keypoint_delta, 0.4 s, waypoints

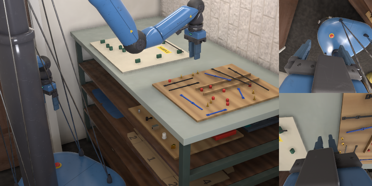R 226 662 1621, 1 100 2, 55 1 -83, 22. L -486 928 1685, 0 100 0, 79 0 -62, 94. Base. Camera 1508, -2 46 89, 100 4 0

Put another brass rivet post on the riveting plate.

R589500383504501500502500499 L500500500 B500500500
